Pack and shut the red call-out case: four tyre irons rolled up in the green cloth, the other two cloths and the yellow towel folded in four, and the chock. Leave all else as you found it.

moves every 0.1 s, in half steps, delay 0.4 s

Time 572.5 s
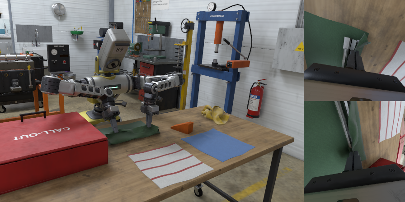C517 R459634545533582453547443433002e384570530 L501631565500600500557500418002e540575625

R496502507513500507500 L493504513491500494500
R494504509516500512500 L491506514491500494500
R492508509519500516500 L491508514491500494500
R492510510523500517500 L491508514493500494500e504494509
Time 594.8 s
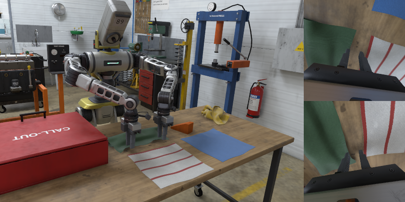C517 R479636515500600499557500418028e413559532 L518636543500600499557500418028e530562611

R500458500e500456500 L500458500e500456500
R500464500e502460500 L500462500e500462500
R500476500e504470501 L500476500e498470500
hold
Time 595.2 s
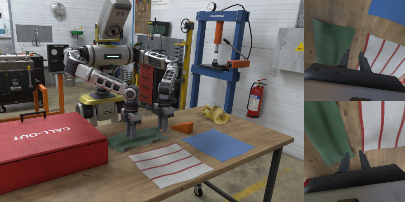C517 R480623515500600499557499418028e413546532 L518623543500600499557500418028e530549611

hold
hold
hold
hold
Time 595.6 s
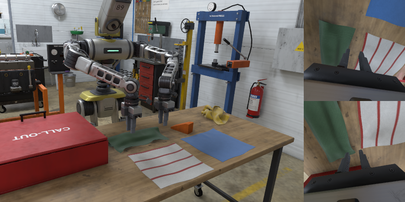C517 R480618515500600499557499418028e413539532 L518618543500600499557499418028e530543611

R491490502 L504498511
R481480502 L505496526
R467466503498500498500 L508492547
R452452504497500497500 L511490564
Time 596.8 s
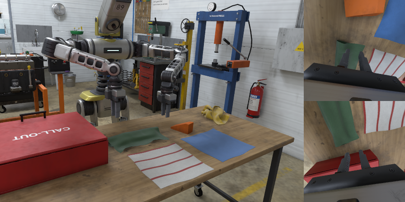C517 R457598518505600494557492418028e385526528 L524614571500600499557499418028e548537636

R408492511495500497500 L513490583502500500500
R406494509497500497500 L511490572
R406494509497500497500 L510492551
R408494511497500497500 L507496532
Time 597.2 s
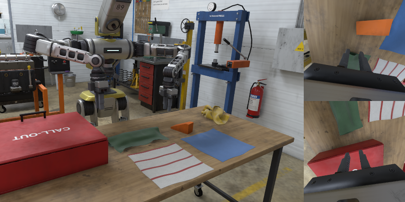C517 R438592520507599490557487419028e363525532 L527612591500600499557499418028e553534655

R406494509497500497500 L503500515
R406494509497500497500
R406496509494502499500 L500500500
R408496511494502499500
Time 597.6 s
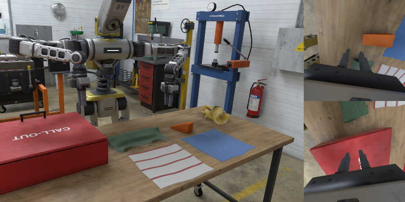C517 R420591522510599487557483419028e347528540 L529610602500600500557500418028e554534666

R408494511497500497500
R408496509497500497503e453548605 L500500500
R410504508495500497500
R415512506495500497500
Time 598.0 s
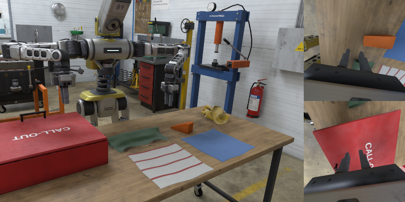C517 R400590524512598483556479420028e328536558 L529610604500600500557500418028e554534668

R423520504495500497500
R436526503493500496500e494524574
R445534501493500496500e498524567
R451536500493500496500e502520558
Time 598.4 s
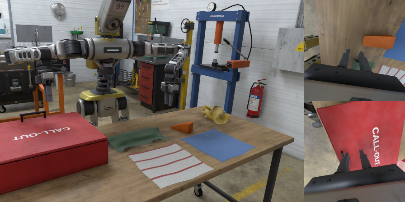C517 R380589526515597479555474421031e318546581 L529610604500600500557500418028e554534668

R461530500495500497500
R475522501497502497500
R488512499
hold
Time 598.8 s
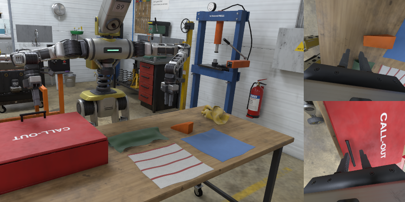C517 R365597527519595474555468423031e316552601 L529610604500600500557500418028e554534668

hold
hold
hold
R503510497500500500497
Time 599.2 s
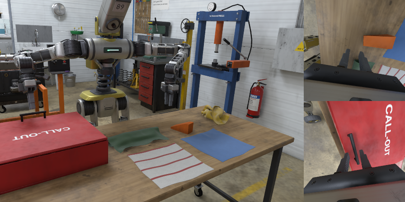C517 R362600527520594472554466423031e316553605 L529610604500600500557500418028e554534668

R506522493
R508532490
R509538488e501506484
R509536488e501508484
R506526489
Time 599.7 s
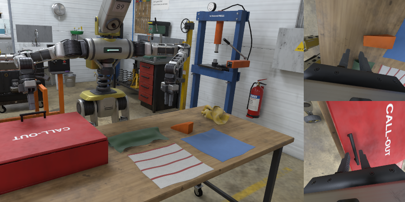C517 R362601526520594472554466423028e316553604 L529610604500600500557500418028e554534668

R503514497500500500497
hold
hold
R500500500500498500493
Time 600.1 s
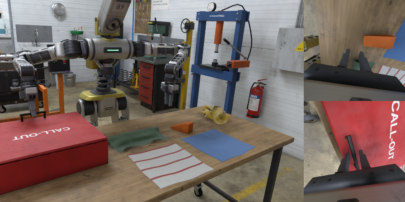C517 R364609523520594472554466423028e316554600 L529610604500600500557500418028e554534668

hold
R500500500500500500493
hold
R500500500500500500496
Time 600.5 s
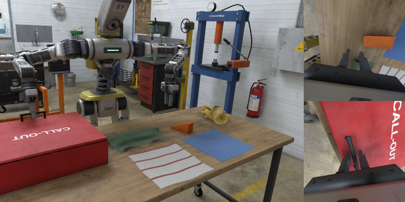C517 R364610523520594472554466423018e316554600 L529610604500600500557500418028e554534668

hold
R500500500500500500497
hold
hold
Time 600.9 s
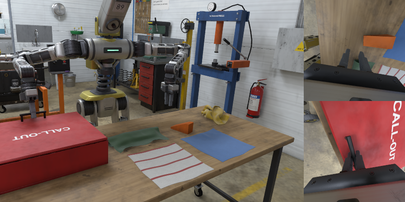C517 R364610523520594472554466423010e316554600 L529610604500600500557500418028e554534668

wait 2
R500496498
R500492498498500500500
R502484498497500497500
R503476497
R503468495495502497500
R503468495495502497500e503508507
R504468493493500494500
R506460491491500494500
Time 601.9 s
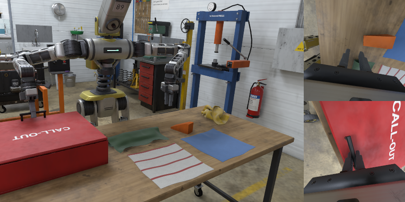C517 R364608523521594472554465423010e316553600 L529610604500600500557500418028e554534668

R506456489491502494500
R506460489493502494500
R504474493
hold
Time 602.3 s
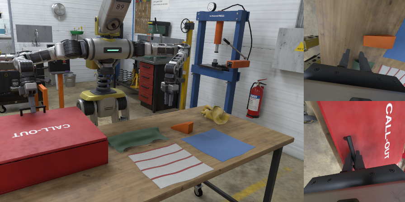C517 R365601522523592468553461425011e316554601 L529610604500600500557500418028e554534668

R500498498
hold
R500498498498500500500
R503488497496500499500e502506502
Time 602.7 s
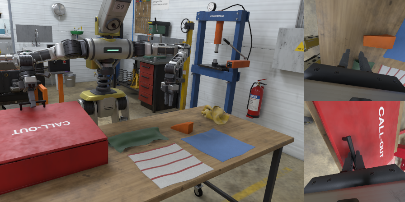C517 R366595520525590465552457426011e316554601 L529610604500600500557500418028e554534668

R506474493495500497500e502508498
R509460488493502494500e501504494
R512450482491502494500e501504488
R515442477489502494500e503502478
R518436473489502494500e502498470
R521436470493502494500e500490459
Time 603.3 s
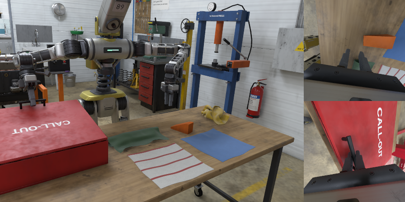C517 R367592520526589464552455427011e316555601 L529610604500600500557500418028e554534668

R521438468495500497500e500484453
R524440466497500497500e504480444
R524442462e504478444
R527444461497500497500e508476442
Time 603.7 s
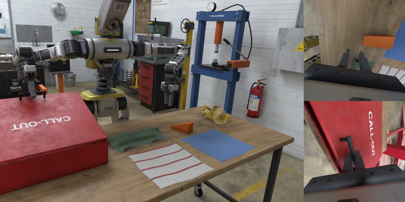C517 R370578515530585457549448430010e317554595 L529610604500600500557500418028e554534668

R527446459497502497510
R530448457497502497504
R530450455
R530452453496500499500
